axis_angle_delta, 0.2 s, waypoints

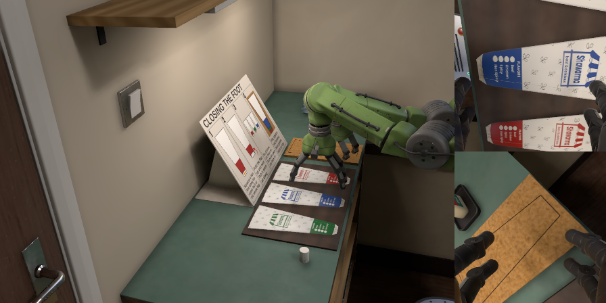R 512 -218 843, -1 -55 -84, -72 59 -38, 78, tips 18 -47 147, 18 47 147, -18 48 147, -18 -47 147. L 542 27 848, 0 0 -100, 100 -1 0, 126, tips 19 74 147, 18 -74 147, -18 -74 146, -18 74 147. Base. Camera 348 1211 1572, 33 -82 -46, -94 -34 -6

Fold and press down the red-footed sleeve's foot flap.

right position: -2.8 3.6 -0.6; rotation: 0.62 -0.58 -0.53 18.0; gripper: 7.8; thumb: 0.0 0.0 0.0; index: 0.0 0.0 0.0; middle: 0.0 0.0 0.0; ring: 0.0 0.0 0.0
left position: 0.0 -0.8 0.1; rotation: 0.50 -0.87 0.01 0.1; thumb: 0.0 0.1 -0.1; index: 0.0 0.0 0.0; middle: 0.0 0.0 0.0; ring: 0.0 0.0 -0.1
base: 0.0 0.0 0.0
